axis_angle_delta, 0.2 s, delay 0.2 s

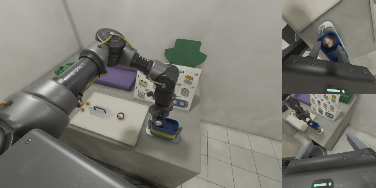R 433 -313 426, 45 55 -71, 77 -63 0, 110. L 483 96 141, 0 0 -100, 79 -61 0, 51. Base. Camera 122 34 712, 62 29 -73, 43 -90 0

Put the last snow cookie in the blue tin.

right position: 0.0 0.0 0.0
left position: -0.2 5.3 1.3; rotation: -0.05 -0.01 1.00 1.1; gripper: 5.8
base: 0.0 0.0 0.0
